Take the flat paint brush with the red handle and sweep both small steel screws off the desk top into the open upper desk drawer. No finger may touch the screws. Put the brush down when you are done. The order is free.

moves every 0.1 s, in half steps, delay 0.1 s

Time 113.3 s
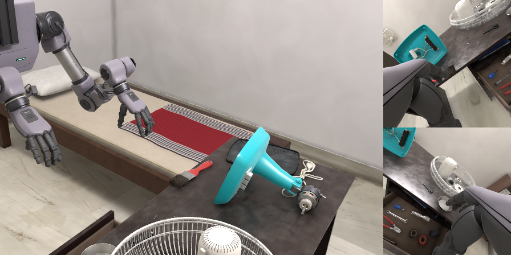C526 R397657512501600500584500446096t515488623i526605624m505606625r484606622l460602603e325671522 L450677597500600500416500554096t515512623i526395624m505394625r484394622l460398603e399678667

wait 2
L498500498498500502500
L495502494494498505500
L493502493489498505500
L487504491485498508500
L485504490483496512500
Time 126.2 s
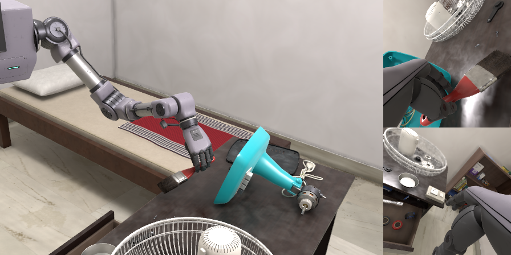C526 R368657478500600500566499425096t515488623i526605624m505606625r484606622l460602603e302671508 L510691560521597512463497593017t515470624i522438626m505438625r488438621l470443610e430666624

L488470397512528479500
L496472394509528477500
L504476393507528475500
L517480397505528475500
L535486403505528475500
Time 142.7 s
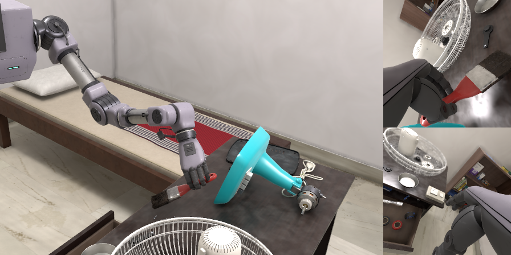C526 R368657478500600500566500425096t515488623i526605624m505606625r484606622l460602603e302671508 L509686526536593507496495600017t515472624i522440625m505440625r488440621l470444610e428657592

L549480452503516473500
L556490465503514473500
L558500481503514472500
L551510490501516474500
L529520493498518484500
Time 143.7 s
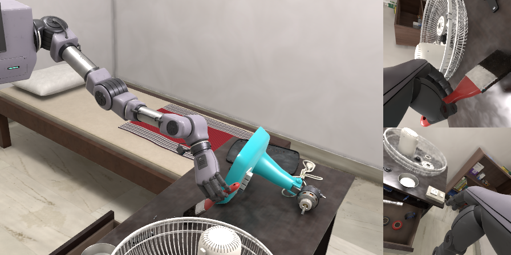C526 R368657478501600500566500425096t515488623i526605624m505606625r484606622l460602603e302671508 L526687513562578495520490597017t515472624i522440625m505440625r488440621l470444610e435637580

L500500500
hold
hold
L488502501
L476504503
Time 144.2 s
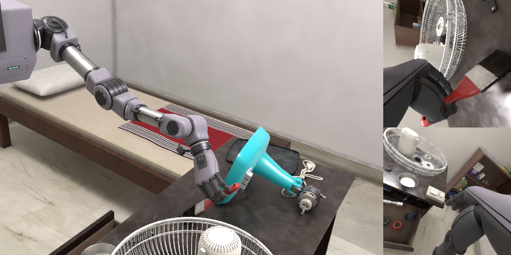C526 R368657478501600500566500425096t515488623i526605624m505606625r484606622l460602603e302671508 L526687513563578495521490597017t515472624i522440625m505440625r488440621l470444610e435636580

L462504504
L454502505
L450500506
L450500506
L452500505
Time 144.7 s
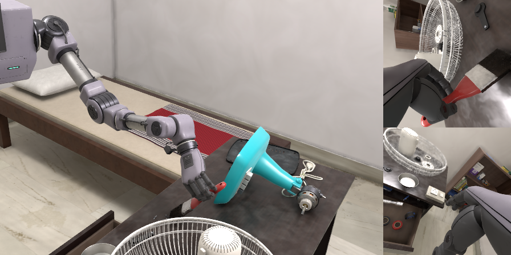C526 R368657478500600500566500425096t515488623i526605624m505606625r484606622l460602603e302671508 L516688514563578495521490597017t515472624i522440625m505440625r488440621l470444610e428652585

L454502505
L452502505t504469488i498518492r500503499
L452500505
L452500505
L452500503
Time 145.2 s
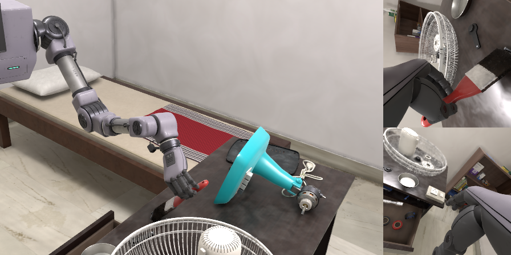C526 R368657478500600500566500425096t515488623i526605624m505606625r484606622l460602603e302671508 L502688516563578495521490597017t516472624i522440625m505440625r488440621l470444610e418663588

L452500503
L452500505
L452502505
L452500505
L456500505
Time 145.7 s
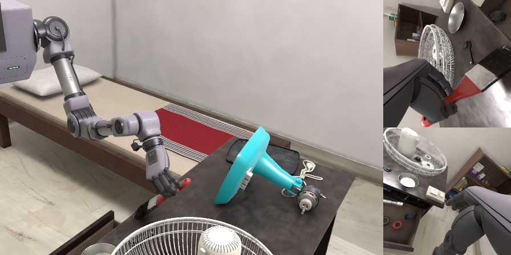C526 R368657478500600500566500425096t515488623i526605624m505606625r484606622l460602603e302671508 L488688517563578495521490597017t516472624i522440625m505440625r488440621l470444610e407670590

L464498504
L468498504
L474500503
L484500502
hold
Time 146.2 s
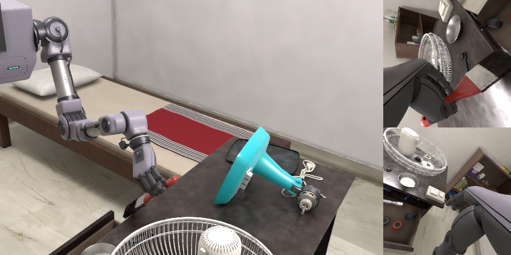C526 R368657478500600500566500425096t515488623i526605624m505606625r484606622l460602603e302671508 L479688518563578495521490597017t516472624i522440625m505440625r488440621l470444610e399674590

hold
hold
hold
hold
L506494503501488512500
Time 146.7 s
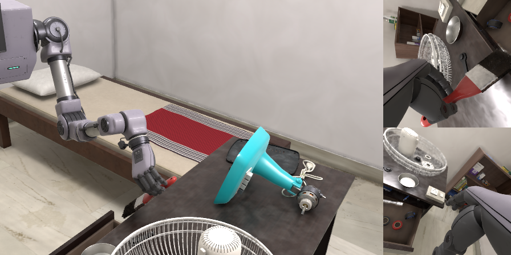C526 R368657478501600500566500425096t515488623i526605624m505606625r484606622l460602603e302671508 L479688518563578495521490597017t516472624i522440625m505440625r488440621l470444610e398674590

L513488511500478522500
L522488518499476524500
L527496525499474524500
L528504531499474524500
L530508533499474524500
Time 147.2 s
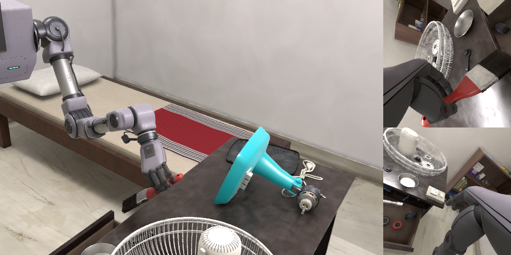C526 R368657478501600500566500425096t515488623i526605624m505606625r484606622l460602603e302671508 L483686522548587504505492600017t516472624i522440625m505440625r488440621l470444610e405671590

L532514535496476523500
L535518538495476523500
L537522542493474523500
L537524540493476523500
L535528540493476523500
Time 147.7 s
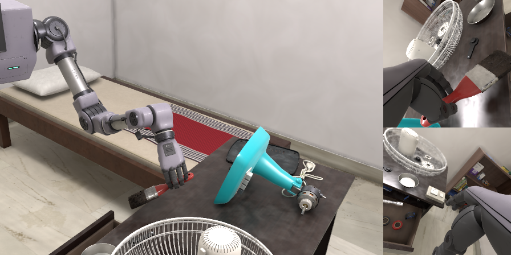C526 R368657478501600500566500425096t515488623i526605624m505606625r484606622l460602603e302671508 L491692534524597509480495598017t516472624i522440625m505440625r488440621l470444610e416669598

L535528540490474521500
L533532539488474521500
L530534537488476521500
L528536535488476519500
L526536531486474518500t502469488
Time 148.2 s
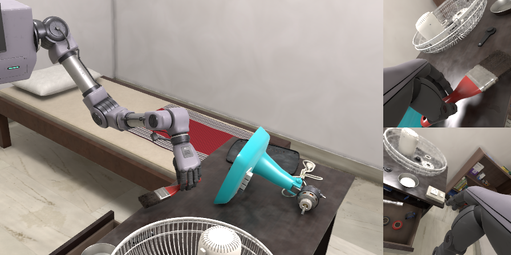C526 R368657478501600500566500425096t515488623i526605624m505606625r484606622l460602603e302671508 L499700544501600503459498591017t516472624i522440625m505440625r488440621l470444610e425668609

L521538526486474518500
L516538520486478518500
L509532509491486511500
L502524504
L498512498
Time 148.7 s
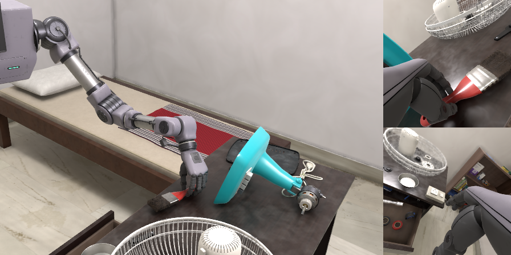C526 R368657478501600500566500425096t515488623i526605624m505606625r484606622l460602603e302671508 L503709549488599492443500582017t515472624i522440625m505440625r488440621l470444610e428667616

hold
hold
hold
L500500500
Lt502476493i499514495m500508497r500502499
L500504500t501492498i500505499m500503499r500501500
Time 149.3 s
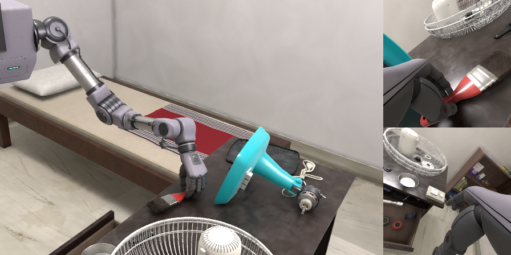C526 R368657478501600500566500425096t515488623i526605624m505606625r484606622l460602603e302671508 L503711549489599491442500582017t515472624i522440625m505440625r488440621l470444610e427668616

L500506500t500501500i500499500m500499500r500499500
L500506500l500499500
L500502500i500499500m500499500r500499500l500498500
Lt500500499i500499500m500498501r500498500
Lt500502500i500497500m500496501r500497500l499496500
Lt500504500i501493500m500490501r499493500l498492500
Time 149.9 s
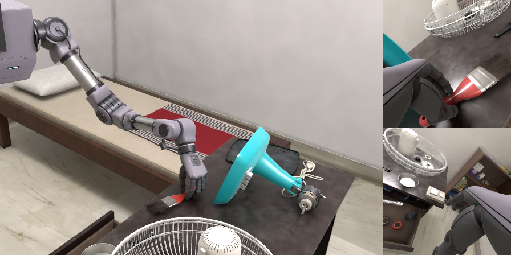C526 R368657478501600500566500425096t515488623i526605624m505606625r484606622l460602603e302671508 L503712549489599491442501582021t515475624i522438625m505439625r488438621l470443610e427668616

Lt500507500i501490500m500489500r499490500l497486500
Lt500508500i501488500m500486499r499489500l497488500
L500500500t500509500i501488500m500483499r499489500l497485500
L500492500t500509500i501488500m500480499r499488500l497487500
L500482500t500509500i501490500m500487500r499490500l498490500
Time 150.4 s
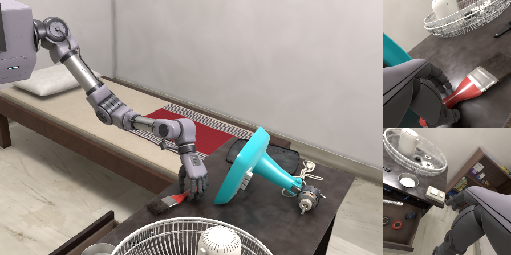C526 R368657478501600500566500425096t515488623i526605624m505606625r484606622l460602603e302671508 L503712549489599491443500582045t515484624i523424625m505423624r487425621l466426610e427668616

L498462500t500505500m500497501
L494442503l499496500
L485424510m500503501
L474416517
L461418527m500501500
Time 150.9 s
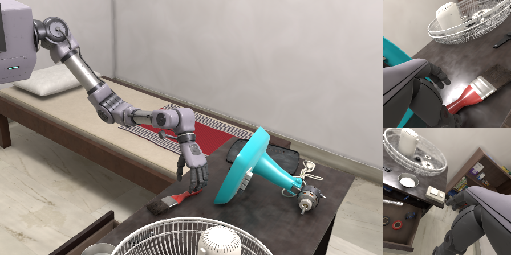C526 R368657478501600500566500425096t515488623i526605624m505606625r484606622l460602603e302671508 L501700550489599491442501582063t515492624i524415625m505413625r486415621l464414610e428667619

L451426534
L449446534
L455464529
L474482517
hold
